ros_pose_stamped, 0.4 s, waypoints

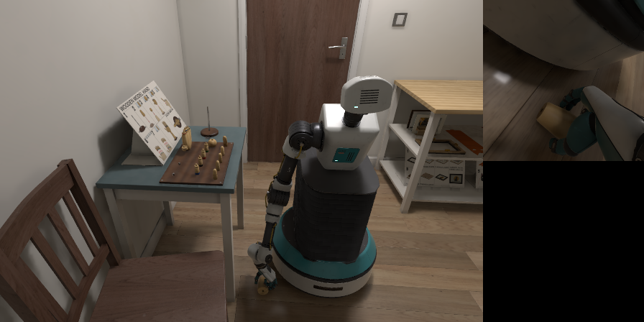R 223 -316 36, 15 -31 -94, 2 95 -31, 62, tips 15 9 124, 24 84 125, 6 86 125, -10 40 66, -21 39 59. Base. Camera 1233 -303 1366, -86 -10 -50, -10 99 -2
pose: {position: {x: 0.2228, y: -0.3162, z: 0.0363}, orientation: {x: -0.001, y: 0.985, z: -0.155, w: 0.074}}
gripper: {position: 0.0616}
thumb: {thumb_x: 0.0148, thumb_y: 0.0086, thumb_z: 0.1241}
index: {index_x: 0.0237, index_y: 0.0841, index_z: 0.1252}
middle: {middle_x: 0.0061, middle_y: 0.0863, middle_z: 0.1253}
ring: {ring_x: -0.0098, ring_y: 0.0404, ring_z: 0.0659}
little: {little_x: -0.0211, little_y: 0.0394, little_z: 0.0594}
base: {forward: 0.0000, left: 0.0000, turn_left: 0.000}

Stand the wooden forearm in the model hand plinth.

pose: {position: {x: 0.2230, y: -0.3182, z: 0.0343}, orientation: {x: 0.001, y: 0.985, z: -0.156, w: 0.071}}
gripper: {position: 0.0480}
thumb: {thumb_x: 0.0148, thumb_y: 0.0146, thumb_z: 0.1242}
index: {index_x: 0.0236, index_y: 0.0761, index_z: 0.1252}
middle: {middle_x: 0.0061, middle_y: 0.0783, middle_z: 0.1253}
ring: {ring_x: -0.0098, ring_y: 0.0405, ring_z: 0.0653}
little: {little_x: -0.0216, little_y: 0.0391, little_z: 0.0595}
base: {forward: -0.0002, left: -0.0005, turn_left: 0.000}
